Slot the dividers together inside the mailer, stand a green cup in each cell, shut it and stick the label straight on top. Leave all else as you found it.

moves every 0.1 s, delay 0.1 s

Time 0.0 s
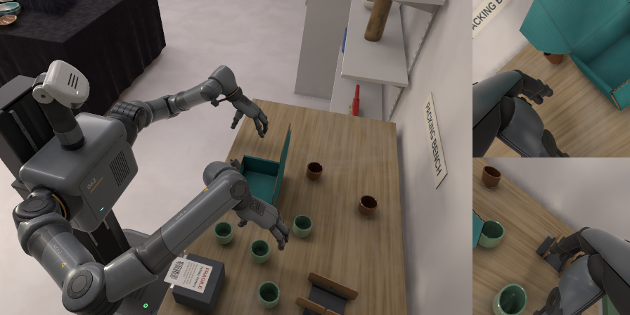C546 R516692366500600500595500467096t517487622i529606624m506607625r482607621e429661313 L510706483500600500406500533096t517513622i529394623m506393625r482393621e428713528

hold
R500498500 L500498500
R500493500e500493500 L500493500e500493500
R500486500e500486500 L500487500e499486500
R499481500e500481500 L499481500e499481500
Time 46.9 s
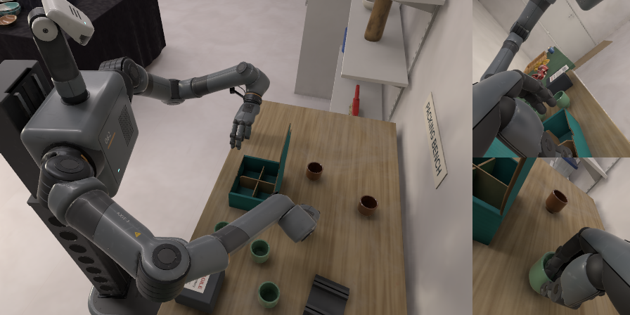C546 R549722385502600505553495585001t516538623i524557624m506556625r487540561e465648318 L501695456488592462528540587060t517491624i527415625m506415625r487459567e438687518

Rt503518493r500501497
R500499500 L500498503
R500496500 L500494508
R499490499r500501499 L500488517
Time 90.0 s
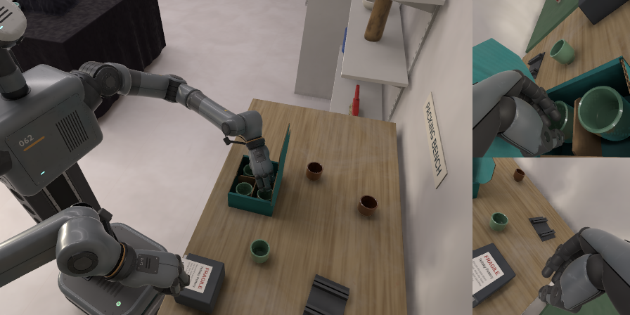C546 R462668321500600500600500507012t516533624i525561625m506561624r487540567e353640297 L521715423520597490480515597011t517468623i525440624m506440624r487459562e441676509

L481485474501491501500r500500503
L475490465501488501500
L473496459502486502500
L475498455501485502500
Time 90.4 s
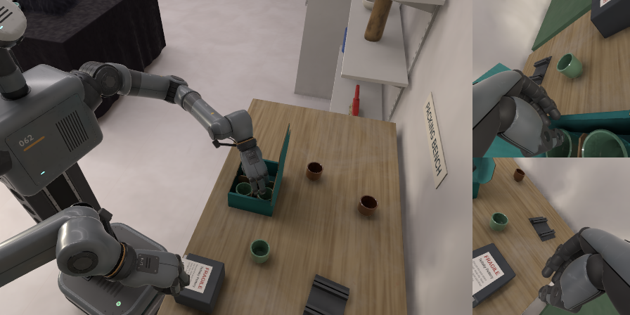C546 R462668321500600500600500507012t516533624i525561625m506561624r487540567e353640297 L513709413519598494467512594012t517468623i525439624m506439624r487460566e442678506

L480500453501485501500
L486501452501484501500
L498502454501484501500
L509502456501485501500
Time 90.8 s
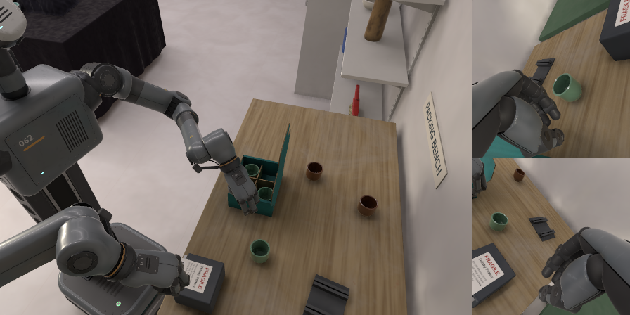C546 R462668321500600500600500507012t516533624i525561625m506561624r487540567e353640297 L505709393517599501445509583012t517468623i525439624m506439624r487459567e445686491

L517503464501487501500
L520503473501489501500
L518503484501492501500
L512503491500495500500
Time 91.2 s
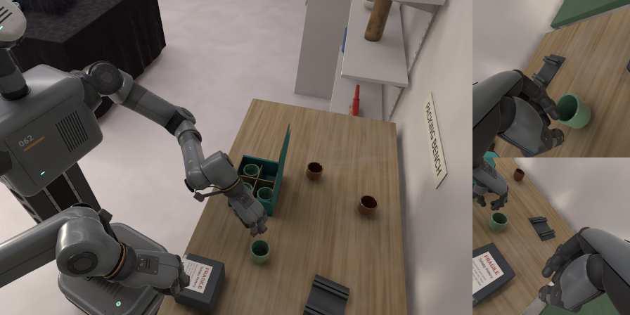C546 R462668321500600500600500507012t516533624i525561625m506561624r487540567e353640297 L511710377514599506429506571012t517468623i525439624m506439624r487459567e450687471

L506501497
L502500500
hold
hold
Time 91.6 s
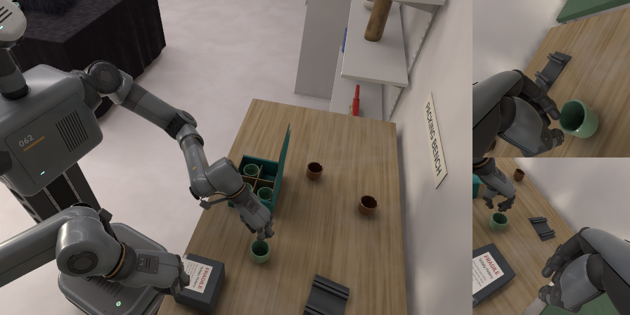C546 R462668321500600500600500507012t516533624i525561625m506561624r487540567e353640297 L514711375514599506426506567012t517468623i525439624m506439624r487459567e451686467

hold
L499504499t500504500i500496500m500496500
L498509497t500506500i501494500m500494500
L498515495501500501500
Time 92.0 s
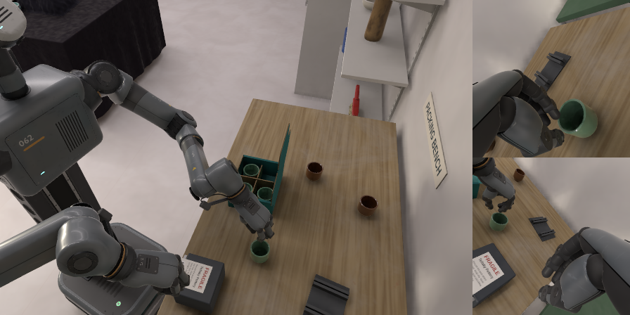C546 R462668321500600500600500507012t516533624i525561625m506561624r487540567e353640297 L514712375514599506426506567016t517469623i525437624m506437624r487459567e451686467

L497519493
L497520494
L498518497
L499513499
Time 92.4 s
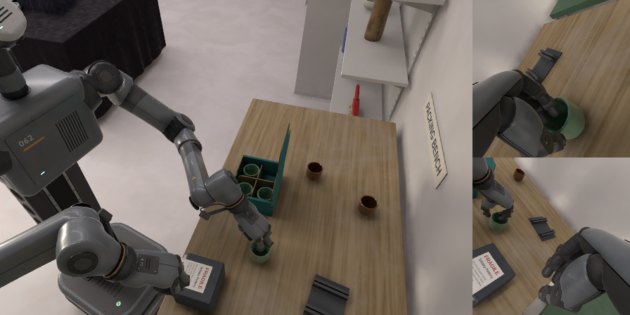C546 R462668321500600500600500507012t516533624i525561625m506561624r487540567e353640297 L513720372513599507426504567024t517473623i525433624m506433624r487459567e450688465

L500507500
L500503500
hold
Lm500500501
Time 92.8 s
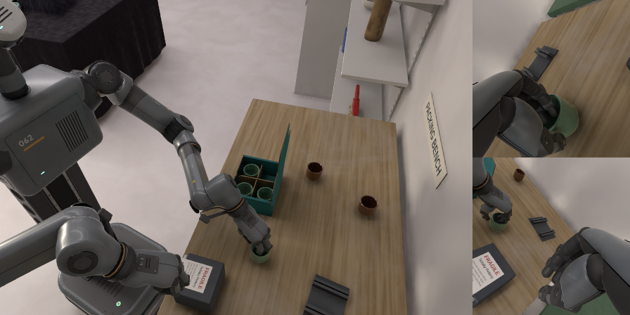C546 R462668321500600500600500507012t516533624i525561625m506561624r487540567e353640297 L512723372513599507426505567024t517474623i525433624m506433624r487459567e449689464

hold
Lt500498500i500501500m500502500
Lt500496500i500503500m500505500
Lt500496500m500505500
Lt500496500i500504500m500505500
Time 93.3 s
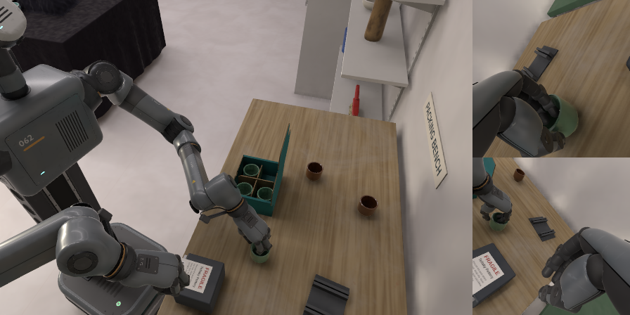C546 R462668321500600500600500507012t516533624i525561625m506561624r487540567e353640297 L512723372513599507426505567019t517471623i525435624m506436625r487459567e449689464

Lt500497500i500504500m500505500
Lt500499500m500505500
Lt500502500i500504500m500505500
Li500504500m500505500
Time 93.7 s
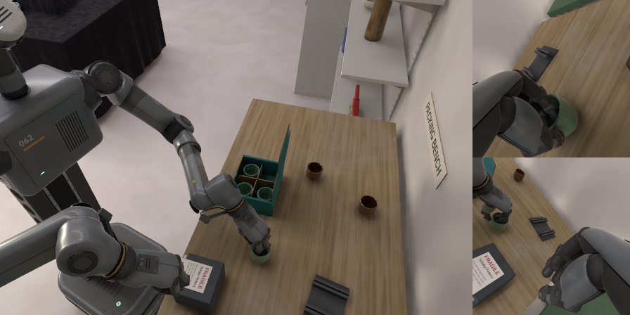C546 R462668321500600500600500507012t516533624i525561625m506561624r487540567e353640297 L512723372513599507426505567012t517469623i525439624m506442625r487459567e449689464

Li500504500m500505500
Li500504500m500505499
Li500504500
Li500504500m500502500
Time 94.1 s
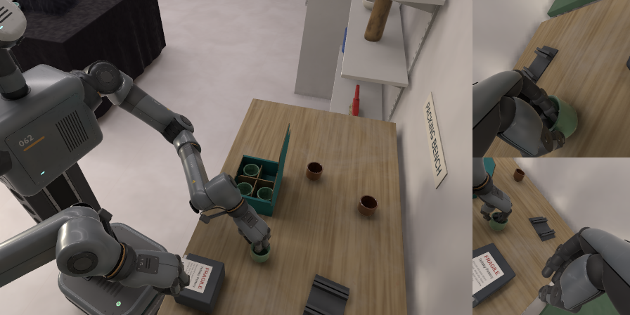C546 R462668321500600500600500507012t516533624i525561625m506561624r487540567e353640297 L512723372513599507426505567009t517471623i524444624m506448625r487459567e449689464

Li500504500
Lt501493499i500501499m500502499r500500499
Lt501489497i500502498m500504497r500500497
Lt501491498i500501499m500503498
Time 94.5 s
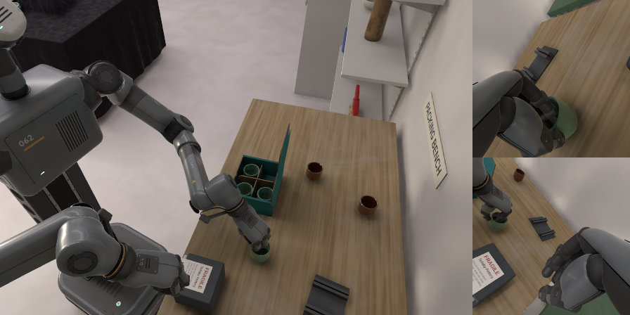C546 R462668321500600500600500507012t516533624i525561625m506561624r487540567e353640297 L512723372513599507426505567004t517469623i524447624m506449624r487459566e449689464

Lt500493498i500504499m500505498r500500497
Lt500492498i500505499r500500497
Lt500490498i499506498m500506498r500500497
Lt501489497m500505497r500500497
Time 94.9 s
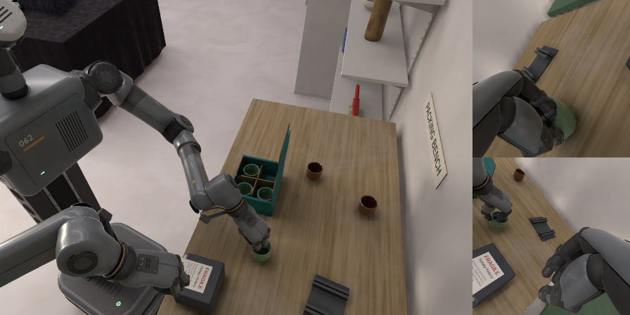C546 R462668321500600500600500507012t516533624i525561625m506561624r487540567e353640297 L512723372513599507426505567002t517467623i524447624m506450624r487459562e449689464

Lt501488497i499506498m500506497r500500497
Lt501487497i499507498m500507497
L500497500t501487496r500499497
L499494501t501486496i499507497
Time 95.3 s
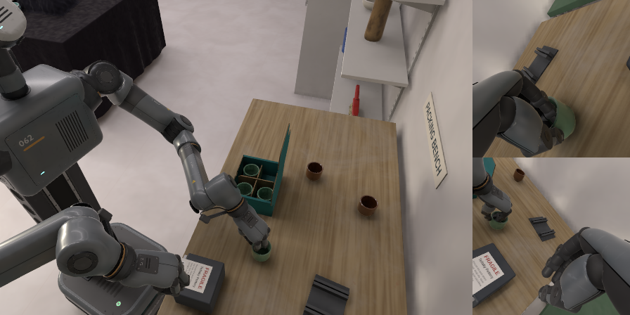C546 R462668321500600500600500507012t516533624i525561625m506561624r487540567e353640297 L512723372513599507426504567001t517467623i524448624m506450624r487459559e449689464

L496488505500502500500m500507496
L492482511500503500500i499508497r500499499
L487477521500505500500
L482473529499507500500t501484494i499509496m500508495
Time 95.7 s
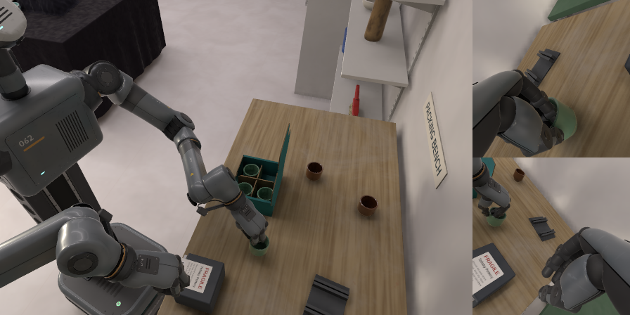C546 R462668321500600500600500507012t516533624i525561625m506561624r487540567e353640297 L510717375513599507428505570001t517467623i524448624m506450625r487458557e449689467

L480471535499510500500t501483494r500499500
L481471538499511500500e496491543
L483471541500511500500
L487472542500511501500
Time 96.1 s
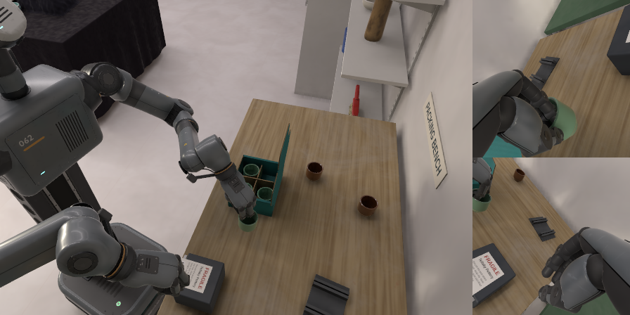C546 R462668321500600500600500507012t516533624i525561625m506561624r487540567e353640297 L502704391515599503440507579001t517466623i524448624m506450624r486457556e447687484

L493474544499512501500
L500477546499512500500
L508484547500511500500
L516490548500511501500e486487528
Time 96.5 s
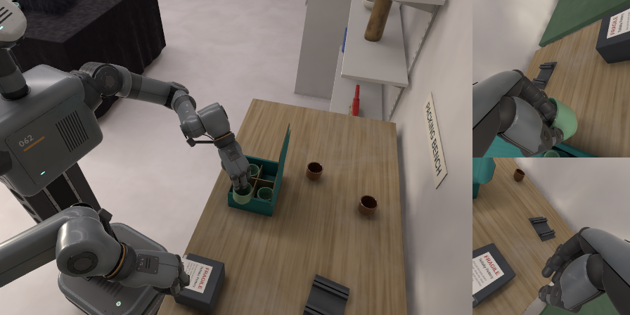C546 R462668321500600500600500507012t516533624i525561625m506561624r487540567e353640297 L501694412516599499456508590001t517466623i524448624m506450624r486457556e441679506

L523498547499511501500
L527504545499512500500
L530509542500512500500
L532512539500511500500
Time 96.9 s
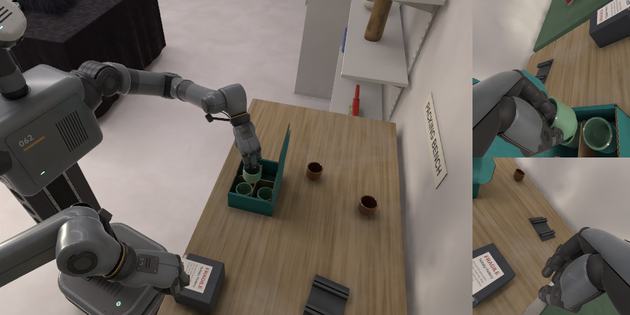C546 R462668321500600500600500507012t516533624i525561625m506561624r487540567e353640297 L510694429515599496471509595001t517466623i524448624m506450624r486457556e437676513

L531513534500510500500
L528513527500508499500
L520510518500506499500
L512506510500504500500
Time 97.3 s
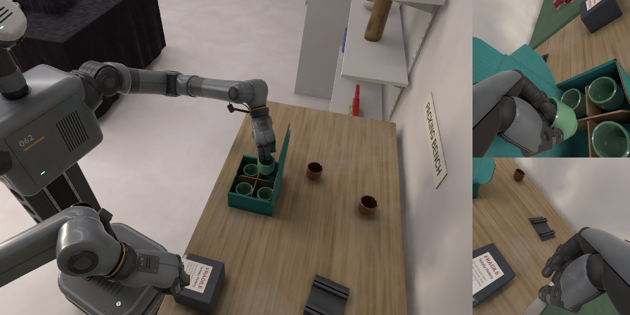C546 R462668321500600500600500507012t516533624i525561625m506561624r487540567e353640297 L523700443515599493484510598001t517466623i524448624m506450624r486457556e439674512

L505502505
hold
hold
L501501499500500499500
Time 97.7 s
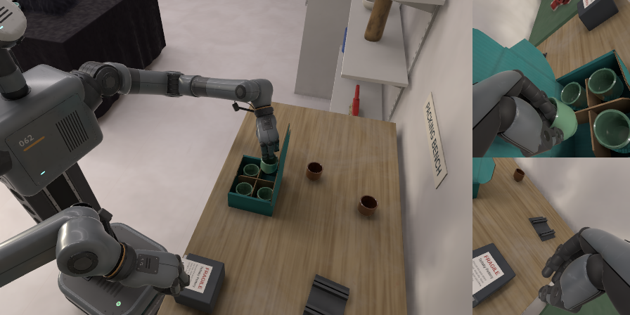C546 R462668321500600500600500507012t516533624i525561625m506561624r487540567e353640297 L525701444515599492487510599001t517466623i524448624m506450624r486457556e441673511

L502504497500500498500
L503508495499500497500
L504511494499501497500
L505516494499501497500
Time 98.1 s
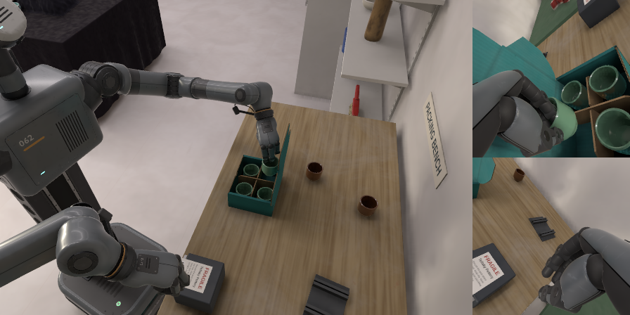C546 R462668321500600500600500507012t516533624i525561625m506561624r487540567e353640297 L526703443518598491488511599001t517466623i524448624m506450624r486457556e441674510

L504520495499500497500
L502524497
L500526499
L499525500
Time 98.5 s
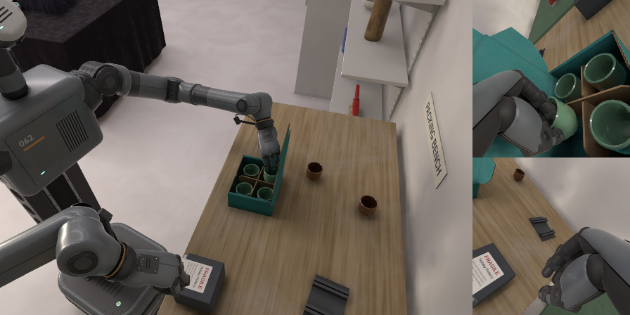C546 R462668321500600500600500507012t516533624i525561625m506561624r487540567e353640297 L528713441520597490488513599001t516466623i524448624m506450624r486457556e440678508

L500521500
L500515500
L499510500
L499505500
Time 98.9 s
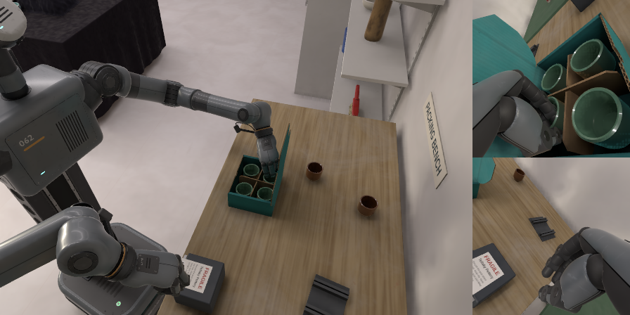C546 R462668321500600500600500507012t516533624i525561625m506561624r487540567e353640297 L528721441520597490488513598001t516466623i524448624m506450624r486457556e439681507

L500502500
L500503500
hold
hold
L500500500500500500500
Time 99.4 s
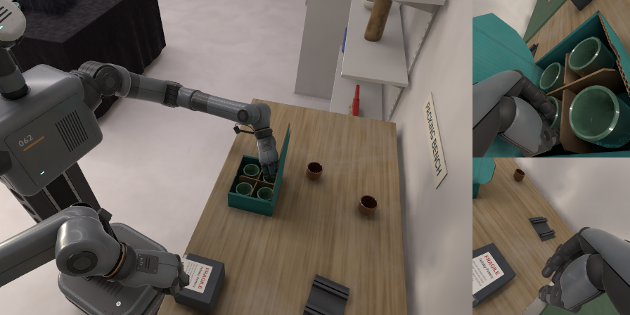C546 R462668321500600500600500507012t516533624i525561625m506561624r487540567e353640297 L528722441521597490488513598001t516466623i524448624m506450624r486457556e438681507

hold
hold
hold
L500500500
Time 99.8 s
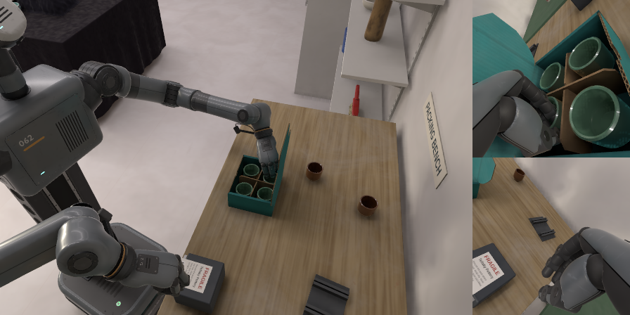C546 R462668321500600500600500507012t516533624i525561625m506561624r487540567e353640297 L528722441521597490488513598001t516466623i524448624m506450624r486457556e438681507

hold
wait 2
R502501505501500500500t500504500i500497500m500497500 L500501500t501488496i499507497m500506497
R506503512502501500500t500506500i500495500m500495500 L500502500t500497499i500502499m500502499
R512506521504501499500 Lt500501500i500499500m500499500
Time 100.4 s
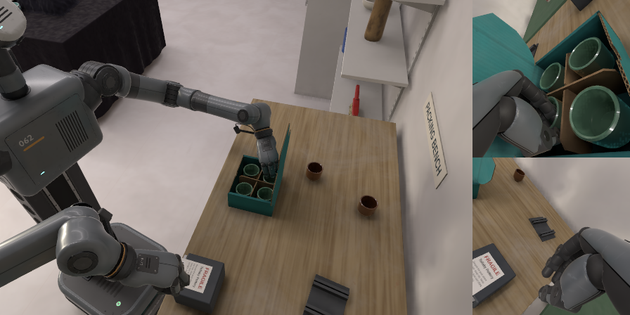C546 R462669322500600501600500507011t516534624i525560625m506561624r487540567e353640297 L528722441521597490488513598001t516467623i524448624m506450624r486457556e438681507

R517509530507502499500t500506500i500495500m500495500 L500502500t500501500i500498500m500498500
R520511538508503499500i500495500m500495500 Lt500501500i500498500m500498500
R523512544509503499500i500495500m500495500 Lt500502500i500497500m500497500
R523512546510503499500t501504498i500497499m500498499 L500499500t500503500i500497500m500497500
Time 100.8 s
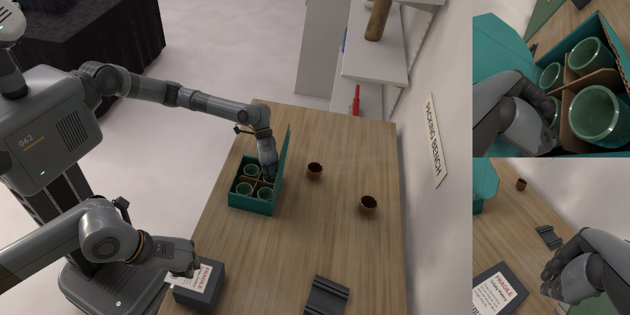C546 R469672334501600510600498504000t516541624i524554625m506555625r487540567e361645299 L528722441521597490488513598005t516469623i524446624m506448625r486457556e438681506

R523512546510504499500t501509497i500495498m500497498r500500498 L500497500i500497500
R523512546509504499500m500497498r500500497e527513515 L500491500t501500500
R523511546509503499500t501505499i500497499m500499500r500500497e527513517 L500485500t500498500i500496500m500495500r500502504
R522511546510503498500m500499500r500500497e525515518 L499479500t500496500m500494500r500503506
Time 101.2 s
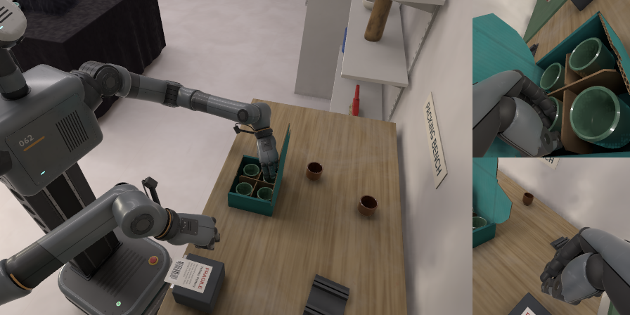C546 R480677355503597524600498498000t516543623i524553625m506552624r487540565e374651305 L528721441521597490488513598011t516471623i524443624m506445625r486457556e438681507

R522512546510503498500r500500497 L498473500499500501500t500497500i500497501r500502507
R522511545510504499500r500501498 L494467501497499503500r500501506
R521512546509504499500t501504499 L490462500496498505500r500500504
R521512546509503498500 L485458501494497508500
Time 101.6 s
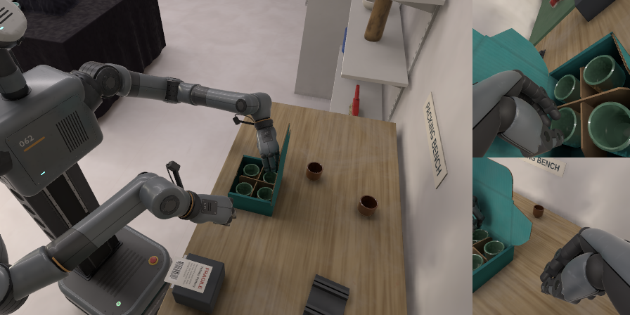C546 R491683378506592540600497492000t516542624i524553625m506552624r487541561e388659317 L526707441518598488487515598012t516468623i525439625m506439625r487460565e439677510

R521512546510503498500r500500501 L482454501491496510500r500500501
R522511546510504498500t501503499i500498500 L481453500490495511500r500500501
R523511546510504499500e520510533 L482452499491495511500
R524511545510504499500i500498499e519508535 L487451497491495512500
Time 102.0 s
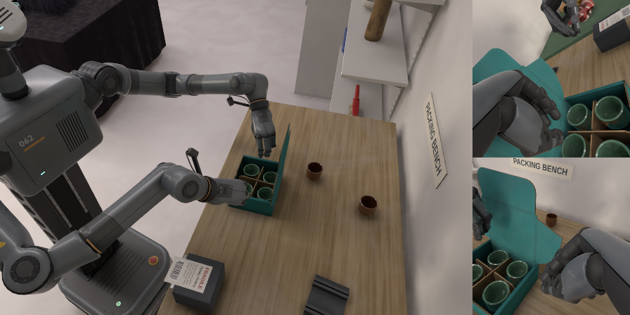C546 R500687396509586551599496488000t516542624i524553625m506552624r487541562e395664327 L519690441507597478479523595012t516468623i525439625m506439625r487460566e438675513

R524510543509503498500t500503499r500500501e517508537 L494451495490495512500
R523510540508503498500i500498499e515506537 L504452491490495511500
R521508533507503499500t501504499i500497499 L514456488491495511500
R516506522506503499500 L525462484491495511500
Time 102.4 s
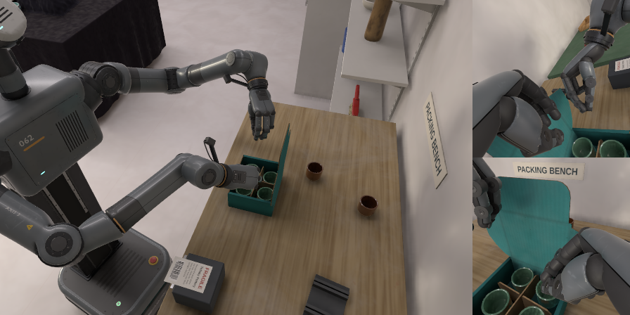C546 R510691415512578561599497483000t516542624i524553625m506552624r487541563e403667343 L515669438493593465468531589012t516468623i525439625m506439625r487460567e442670512

R510504512r500500499 L533471482491495511500
R505502504 L535481482491495509500
L533491484493496507500
L525497489495497505500
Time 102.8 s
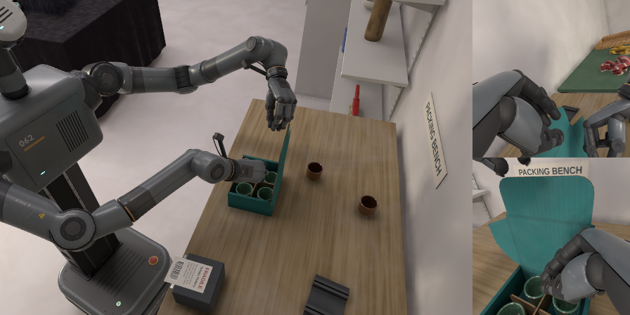C546 R515693422514575565598498481000t517542624i524553625m506552624r487541562e406667351 L528655431481586452456536582012t516468623i525439625m506439625r487460567e454663502

R499499500501500500500r500500501 L516499494497498503500
L507501497
L502500499499499500500
L500501500
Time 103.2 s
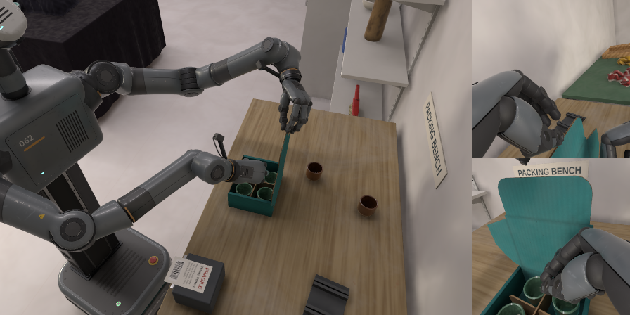C546 R515693422515574566598498480000t517542624i524553625m506552624r487541563e405667351 L536654427477582447452538579012t516468623i525439625m506439625r487460567e459660495

hold
Rt500503499
Lt500497500i500504500m500503500
R501499500 L500501500t500496500i499506500m500505500
R502499499 L500502499t500496500i499506500m500505500
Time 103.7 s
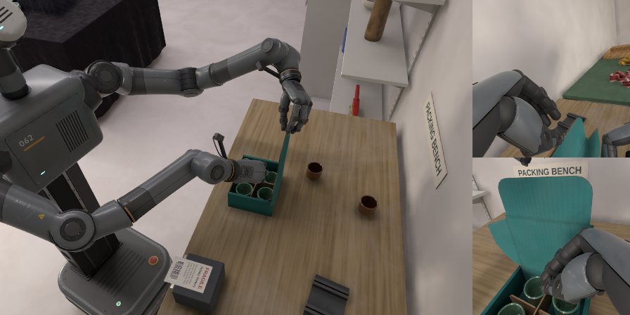C546 R515693422515574566598498481000t516542624i524553625m506552624r487541563e405667351 L536654427478581446451538579011t516467623i525440625m506440625r487460567e459661495

R503499499 L499504499t500496501i499507500m500505500
R504499498 L499505498t500496501m500505500
R505498497t501504499 L500506497t500495500m500504500
R505498497r500500499 L500507497i500503499
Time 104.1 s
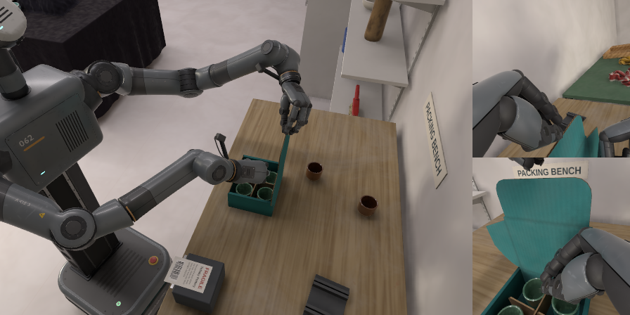C546 R517693422515574566598498481000t516542624i524553625m506552624r487541563e406667352 L536656427478581447451538579000t516462624i524447626m506446625r487460567e459662495

R505499497 L499508498t501493497i500504498m500503498r500500499
R504499497 L499508498t501490496i500505497m500505497r500500497
R503499498 L499508499t501494498i500503499m500502499
R502500498r500500501 L498509499r500500497
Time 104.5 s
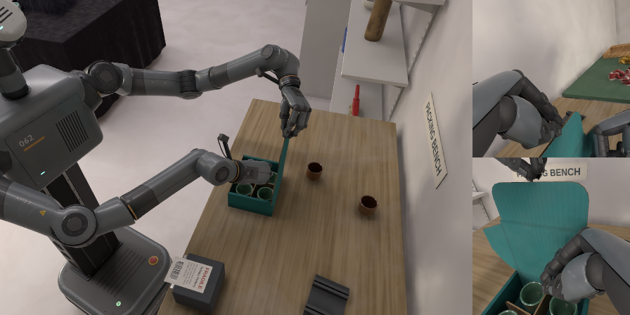C546 R519692420515574566598498481000t516542624i524553625m506552624r487541562e407665353 L536659426478581446451539578000t517458623i524448625m506449624r487460566e458663495

Rt501503499 L495510500t501490497i499508497m500505498r500500497
L493512501t502486494i499511495m500508496r500500497
L491513501r500500497
Ri500498499 L488514502t501489494r500500497
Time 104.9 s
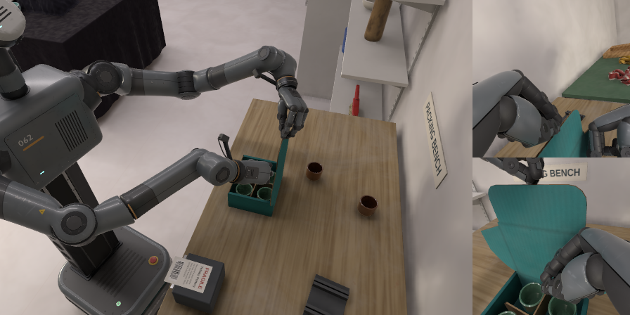C546 R519692420515574566598498481000t516542624i524553625m506552624r487541563e407665353 L534660427479581446451539578000t517454622i524446626m506449624r487460562e457665496

L487514502i499512495e489507513
Rr500500499 L487514502t500492496i499512496r500499498
Rt501504498i500497499 L488516502t500493496r500499498
R502501499 L489516502i499511496
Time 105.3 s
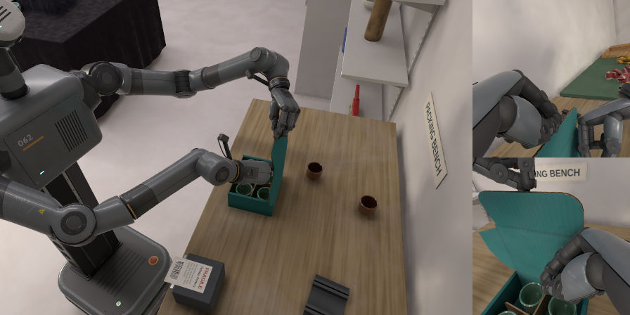C546 R519692420515574566598498481000t516542624i524553625m506552624r487541563e407665353 L528661428479581446451539578000t518451620i524444626m506451623r487459559e452667501

R501501498r500500499 L490516501501501500500m500505497r500499499
R498501495 L491513502500501498500t499493495i499510496r500499499
R493502490 L491510502499500497500t499500499i500505499m500501500r500499498
R489504483 L492509502499500496500t498507501i500501500m500497502r500499498
